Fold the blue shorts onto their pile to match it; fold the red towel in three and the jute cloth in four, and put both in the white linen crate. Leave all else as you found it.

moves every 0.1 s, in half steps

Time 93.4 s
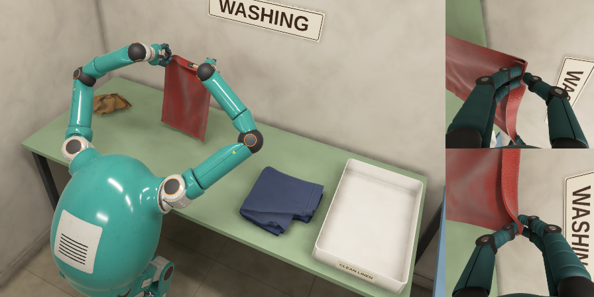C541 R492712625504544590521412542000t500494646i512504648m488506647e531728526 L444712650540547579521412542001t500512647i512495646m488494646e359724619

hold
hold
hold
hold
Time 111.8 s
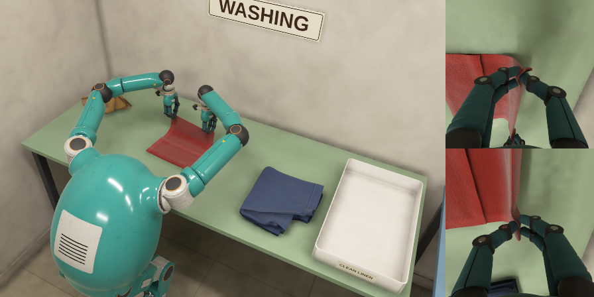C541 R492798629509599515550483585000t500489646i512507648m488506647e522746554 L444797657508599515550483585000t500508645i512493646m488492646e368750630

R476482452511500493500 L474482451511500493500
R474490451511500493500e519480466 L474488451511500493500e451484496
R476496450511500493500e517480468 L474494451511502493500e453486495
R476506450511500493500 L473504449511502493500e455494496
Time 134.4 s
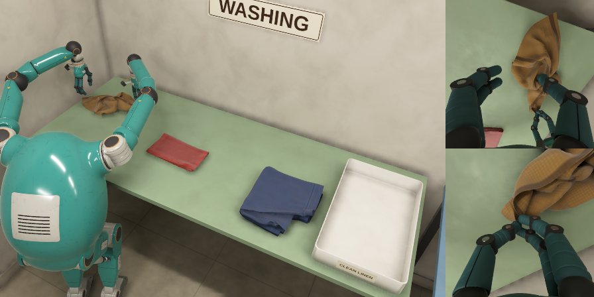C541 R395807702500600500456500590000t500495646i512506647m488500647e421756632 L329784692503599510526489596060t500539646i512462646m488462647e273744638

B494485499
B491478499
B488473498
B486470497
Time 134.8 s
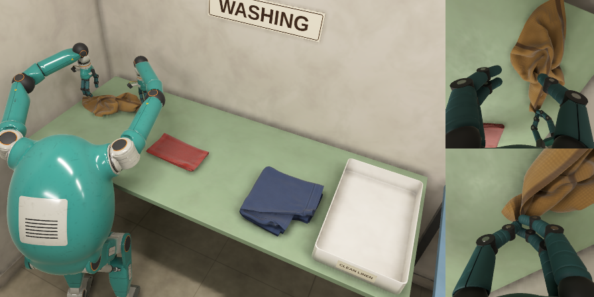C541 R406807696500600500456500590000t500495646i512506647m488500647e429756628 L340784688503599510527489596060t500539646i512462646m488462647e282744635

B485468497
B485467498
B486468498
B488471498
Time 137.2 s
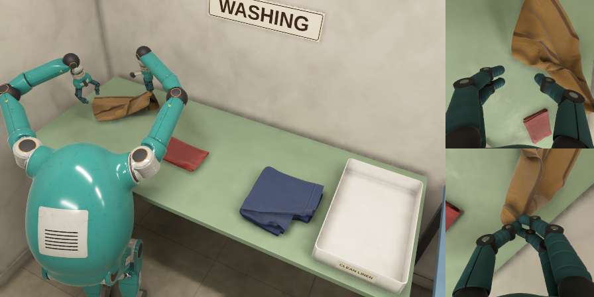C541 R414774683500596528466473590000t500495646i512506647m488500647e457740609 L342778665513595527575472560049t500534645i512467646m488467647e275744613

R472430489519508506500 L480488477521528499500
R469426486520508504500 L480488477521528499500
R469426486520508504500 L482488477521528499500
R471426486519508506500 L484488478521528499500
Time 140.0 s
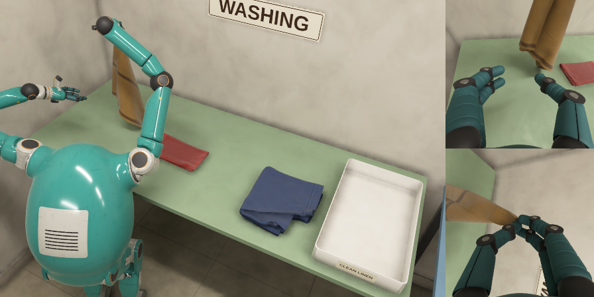C541 R389694668498550586499414550000t500495646i512506647m488500647e444712594 L337767647564547561572493431049t500534645i512467646m488467647e239747568

hold
hold
hold
hold
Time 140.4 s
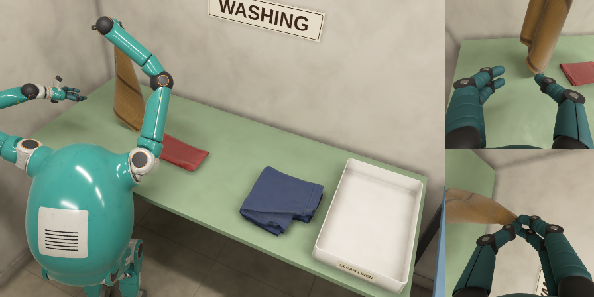C541 R389694668498550586499414550000t500495646i512506647m488500647e444712595 L337767647564547561572492431049t500534645i512467646m488467647e239747568

hold
hold
hold
hold
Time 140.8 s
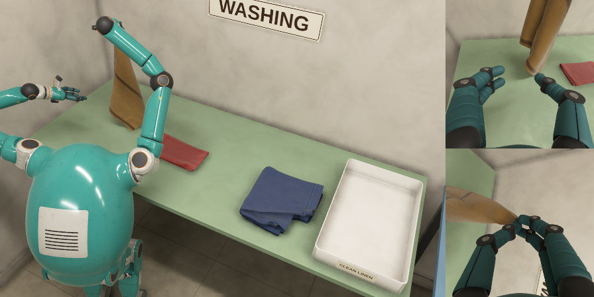C541 R389694668498550586499414550000t500495646i512506647m488500647e444712594 L337767647564547561572492431049t500534645i512467646m488467647e239747568

hold
hold
hold
hold
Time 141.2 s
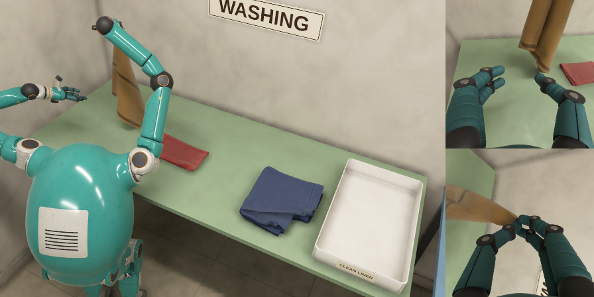C541 R389694668498550586499414550000t500495646i512506647m488500647e444712594 L337767647564547561572492431049t500534645i512467646m488467647e239747568

hold
hold
hold
hold
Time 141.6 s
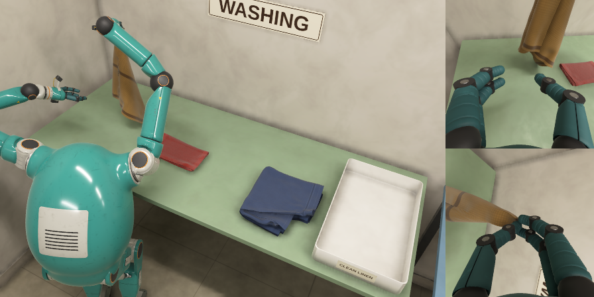C541 R389694668498550586499414550000t500495646i512506647m488500647e444712594 L337767647564547561572492431049t500534645i512467646m488467647e239747568

hold
hold
hold
hold
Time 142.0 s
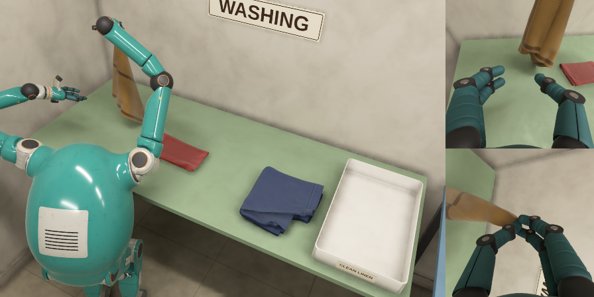C541 R389694668498550586499414550000t500495646i512506647m488500647e444712594 L337767647564547561572492431049t500534645i512467646m488467647e239747568

hold
hold
hold
hold
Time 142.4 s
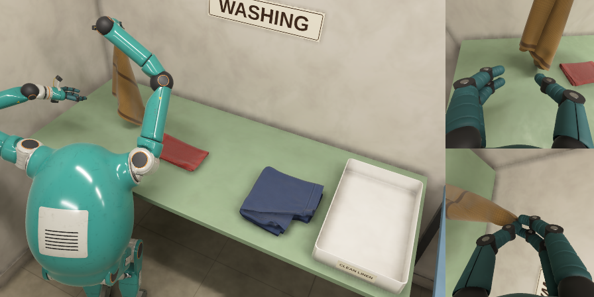C541 R389694668498550586499414550000t500495646i512506647m488500647e444712594 L337767647564547561572492431049t500534645i512467646m488467647e239747568

hold
hold
hold
hold
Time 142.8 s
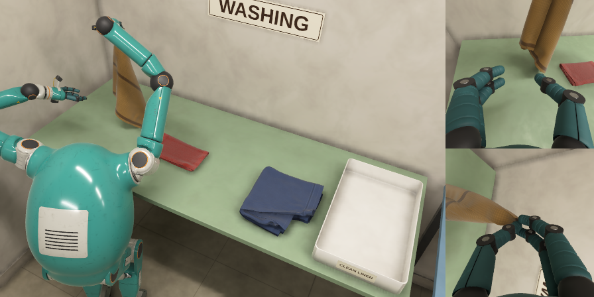C541 R389694668498550586499414550000t500495646i512506647m488500647e444712594 L337767647564547561572492431049t500534645i512467646m488467647e239747568

hold
hold
hold
hold
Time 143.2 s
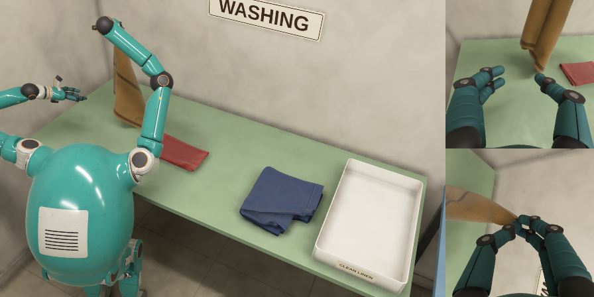C541 R389694668498550586499414550000t500495646i512506647m488500647e444712594 L337767647564547561572492431049t500534645i512467646m488467647e239747568

hold
hold
hold
hold
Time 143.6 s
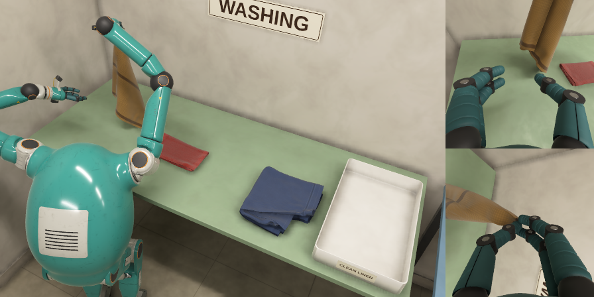C541 R389694668498550586499414550000t500495646i512506647m488500647e444712594 L337767647564547561572492431049t500534645i512467646m488467647e239747568

hold
hold
hold
hold
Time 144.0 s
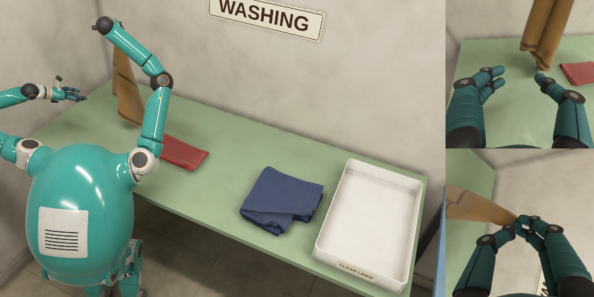C541 R389694668498550586499414550000t500495646i512506647m488500647e444712594 L337767647564547561572492431049t500534645i512467646m488467647e239747568

hold
hold
hold
hold
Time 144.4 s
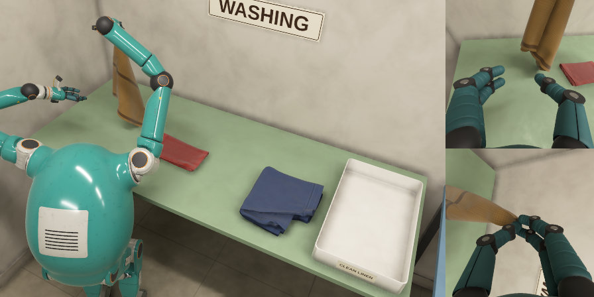C541 R389694668498550586499414550000t500495646i512506647m488500647e444712594 L337767647564547561572492431049t500534645i512467646m488467647e239747568

hold
hold
hold
hold
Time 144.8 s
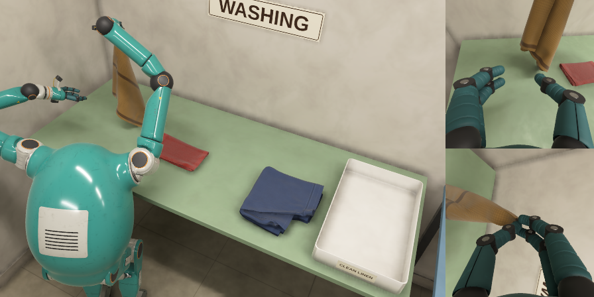C541 R389694668498550586499414550000t500495646i512506647m488500647e444712594 L337767647564547561572492431049t500534645i512467646m488467647e239747568

hold
hold
hold
hold
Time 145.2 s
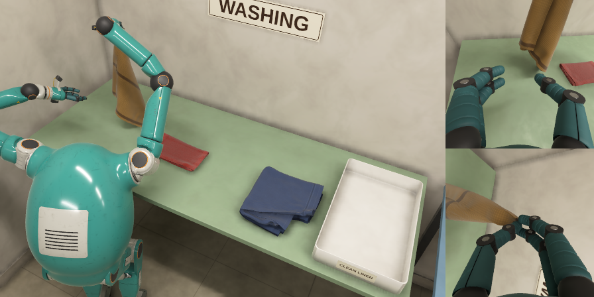C541 R389694668498550586499414550000t500495646i512506647m488500647e444712594 L337767647564547561572492431049t500534645i512467646m488467647e239747568

hold
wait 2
L496504524502514501500t500505500i500495500m500496500
L493504548504528499500t500510500i500490500m500490500
R499500502 L494504557505534497500
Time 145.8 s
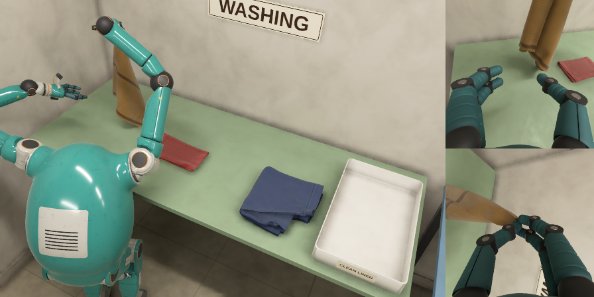C541 R389694668498550586499414550000t500495646i512506647m488500647e444712594 L336767653572546552562493421061t500540645i512462646m488462647e240749571

L500504557507536498500
L507504555507536498500e522518562
L514504553507536498500e528520568
L521504551507536498500e536524575
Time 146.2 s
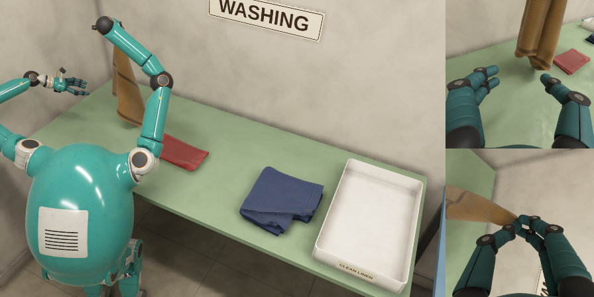C541 R389694668498550586499414550000t500495646i512506647m488500647e444712594 L338768665584543532538496407069t500544645i512458646m488457647e244753584

L527506551506536496500e545536582
L534504551506536496500e556538586
L540506551506534496500e567536585
L549504550504534495500e583530586
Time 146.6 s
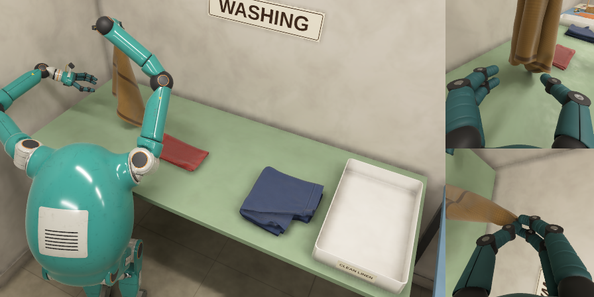C541 R389694668498550586499414550000t500495646i512506647m488500647e444712595 L346769675592539509511499401069t500544645i512458646m488457647e256761603

L552504547504534495500e595524582
L535504528503522497500e564510548
L513504511e524504516
hold
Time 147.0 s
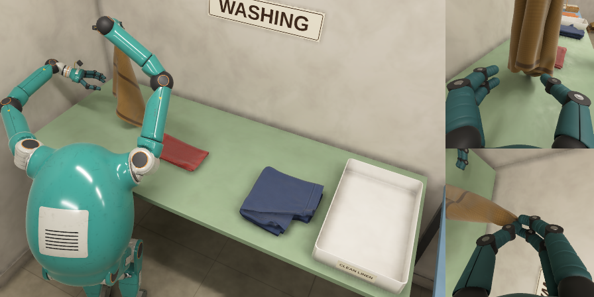C541 R390694669498551586499414551000t500495646i512506647m488500647e444712595 L352770680593538497497500400069t500544645i512458646m488457647e270764615

hold
hold
hold
L498498499
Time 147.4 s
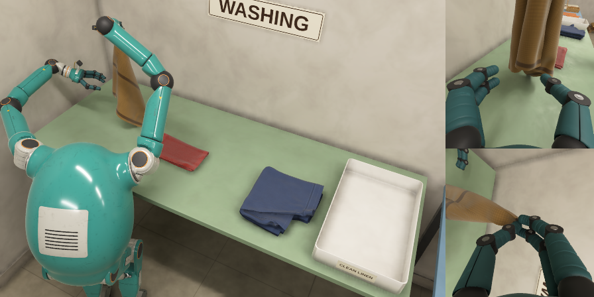C541 R389694668498550586499414550000t500495646i512506647m488500647e444712595 L352770680593537497497500400069t500544645i512458646m488457647e269764614

hold
hold
hold
hold
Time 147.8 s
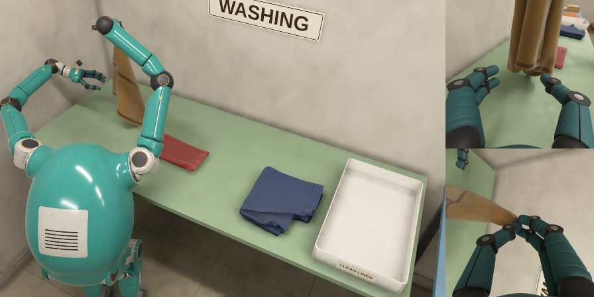C541 R389694668498550586499414550000t500495646i512506647m488500647e444711595 L352769680593537498497500400069t500544645i512458646m488457647e269764614

hold
hold
hold
hold
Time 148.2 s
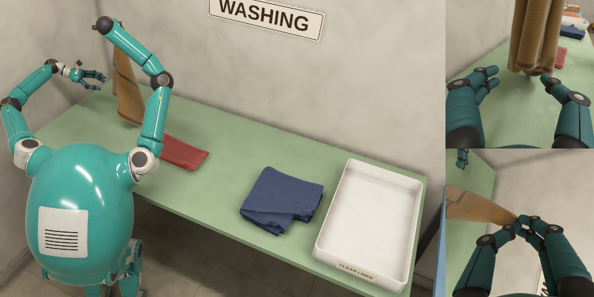C541 R389694668498550586499414550000t500495646i512506647m488500647e444711595 L352769680593537498497500400069t500544645i512458646m488457647e269764614

L513506498500506500500t500502500i500498500m500498500
L524512497501512498500t500505500i500494500m500495500
L530514497499516496500t500505500m500495500
L528514497499516497500i500496500
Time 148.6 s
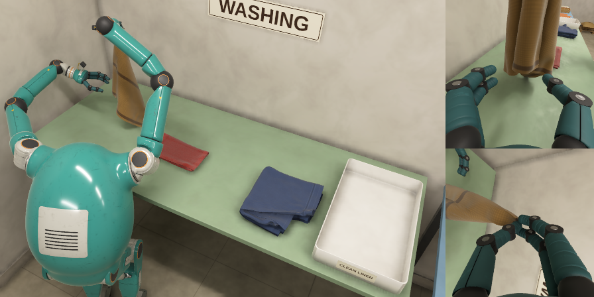C541 R389694668498550586499414550000t500495646i512506647m488500647e444711595 L357772679593536489488500401077t500548645i512453646m488453647e274766617

L528514497499516497500
L527512496501514498500
L527512494501512498500
L527510494501510498500
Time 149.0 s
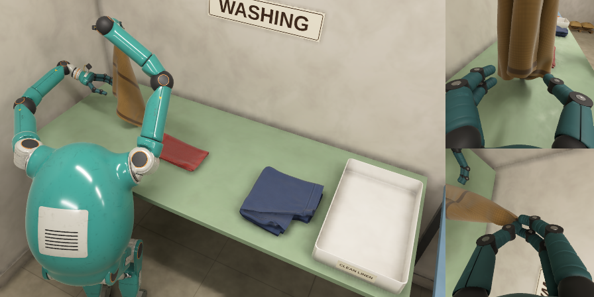C541 R389694668498550586499414550000t500495646i512506647m488500647e444711595 L363774678592535479478500402079t500549645i512452646m488453647e282768621

L527510494
L525508495
L523510495
L523510495
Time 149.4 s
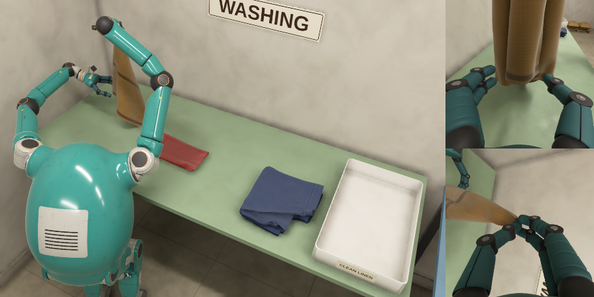C541 R389694668498550586499414550000t500495646i512506647m488500647e444711595 L368776677591534478477500403079t500549645i512452646m488453647e285769622

L523508495
L521506494
L514504496
hold
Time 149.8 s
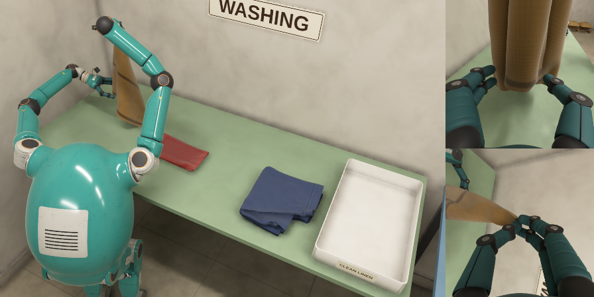C541 R389694668498550586499414550000t500495646i512506647m488500647e444711595 L372777676591534478477500403079t500549645i512452646m488453647e286770623

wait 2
Lt500494500i500505500m500505500
hold
Li500505500m500505500
Lt500495500i500505500m500505500
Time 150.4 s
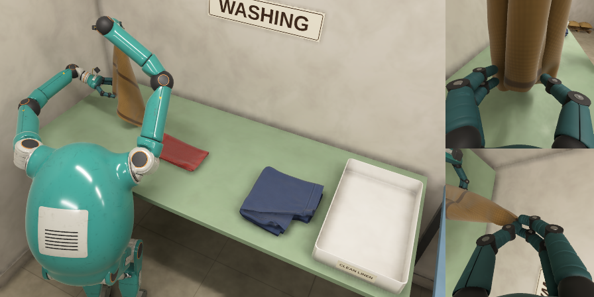C541 R389694668498550586499414550000t500495646i512506647m488500647e444711595 L372778676591534478477500403069t500543645i512457646m488457647e286770623

Lt500496500i500505500m500505500
Lt500495500i500505500m500505500
Lt500495500i500505500m500505500
Lt500495500i500505500m500505500
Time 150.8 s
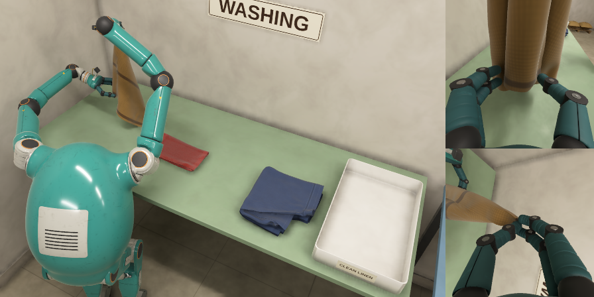C541 R389694668498550586499414550000t500495646i512506647m488500647e444711595 L372778676591534478477500403058t500538645i512462646m488463647e286770623

Lt500495500i500505500m500505500
Lt500495500i500505500m500505500
Lt500495500i500505500m500505500
Lt500495500i500505500m500505500
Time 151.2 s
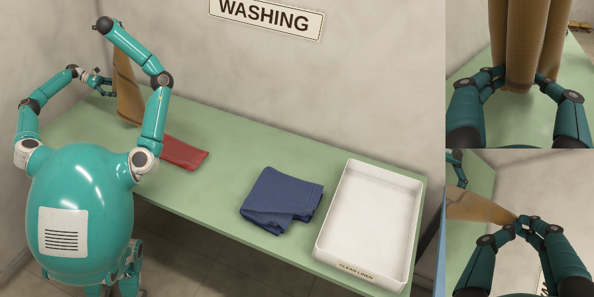C541 R389694668498550586499414550000t500495646i512506647m488500647e444711595 L372778676591534478477500403047t500532645i512468646m488468647e286770623

Lt500495500i500505500m500505500
Lt500495500i500505500m500505500
Lt500495500i500505500m500505500
Lt500495500i500505500m500505500
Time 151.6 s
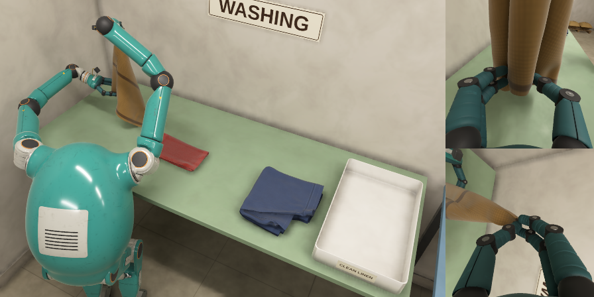C541 R389694668498550586499414550000t500495646i512506647m488500647e444711595 L372778676591534478477500403035t500526645i512473646m488474647e286770623

Lt500495500i500505500m500505500
Lt500495500i500505500m500505500
Lt500495500i500505500m500505500
Lt500495500i500505500m500505500
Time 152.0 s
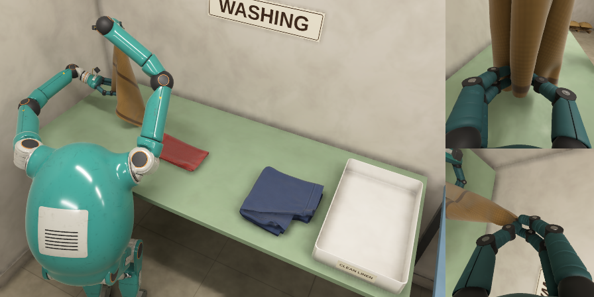C541 R389694668498550586499414550000t500495646i512506647m488500647e444711595 L372778676591534478477500403024t500520645i512479646m488479647e286770623

Lt500495500i500505500m500505500
Lt500496500i500505500m500505500
Lt500496500i500505500m500505500
Lt500496500i500505500m500505500
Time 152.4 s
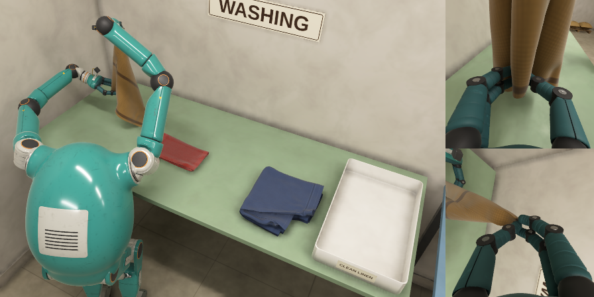C541 R389694668498550586499414550000t500495646i512506647m488500647e444711595 L372778676591534478477500403013t500515645i512485647m488485647e286770623

Lt500496500i500505500m500505500
Lt500496500i500505500m500506500
Lt500496500i500505500m500506500
Lt500496500i500505500m500506500
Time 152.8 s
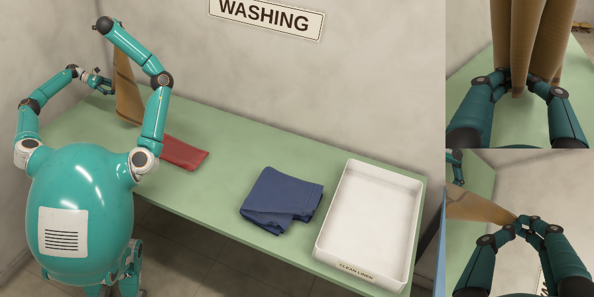C541 R389694668498550586499414550000t500495646i512506647m488500647e444711595 L372778676591534478477500403003t500510645i512490647m488491647e286770623

Lt500496500i500505500m500506500
Lt500495500i500505500m500506500
Lt500495500i500506500m500507499
Lt500496500i500506500m500507499
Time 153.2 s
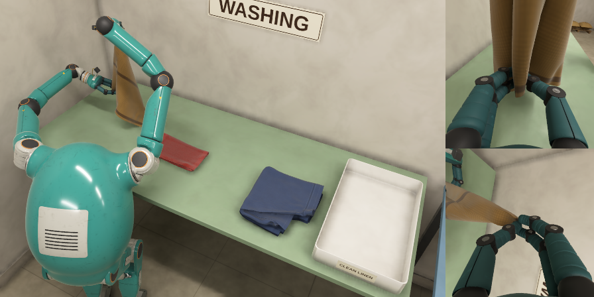C541 R389694668498550586499414550000t500495646i512506647m488500647e444711595 L372777676591534478477500403000t500510647i512493648m488494648e286770623

Lt500498499i500508499
Lt500492497i500506497m500507497
Lt500488495i500508496m500510496
Lt500486494i500508495m500511495
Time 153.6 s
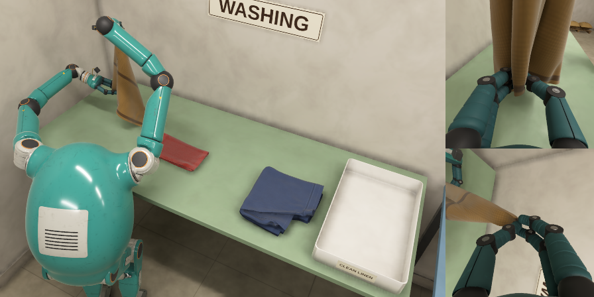C541 R389694668498550586499414550000t500495646i512506647m488500647e444711595 L372777676591534478477500403000t500509647i512495648m488495648e286770623

Li500508496
hold
hold
hold
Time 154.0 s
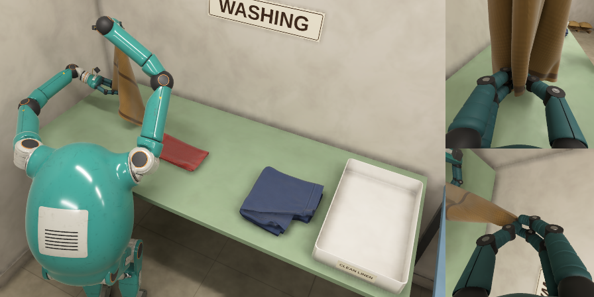C541 R389694668498550586499414550000t500495646i512506647m488500647e444711595 L372777676591534478477500403000t500509647i512495647m488495648e286770623

hold
hold
hold
hold
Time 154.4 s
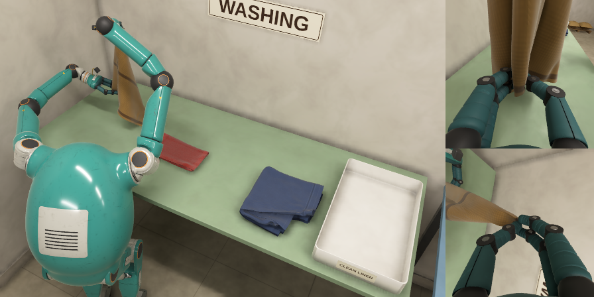C541 R389694668498550586499414550000t500495646i512506647m488500647e444711595 L372777676591534478477500403000t500509647i512495647m488495648e286770623

hold
hold
hold
hold
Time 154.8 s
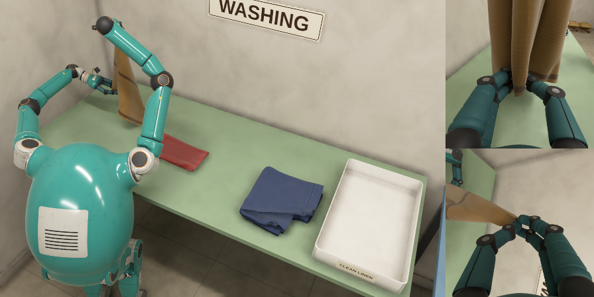C541 R389694668498550586499414550000t500495646i512506647m488500647e444711595 L372777676591534478477500403000t500509647i512495647m488495648e286770623

hold
hold
hold
hold
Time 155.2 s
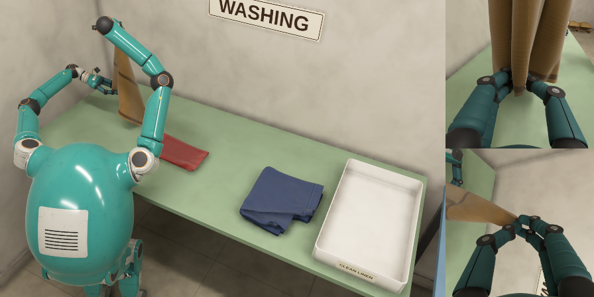C541 R389694668498550586499414550000t500495646i512506647m488500647e444711595 L372777676591534478477500403000t500509647i512495647m488495648e286770623

hold
hold
R506498502500502500500 L482490496508494502500t500486494i500509496m500512495
R510496501500504500500 L465480491516486508500t500481491i500513494m500515493e435476472
R511496499500506500500 L458476488520482509500m500516492e428468468
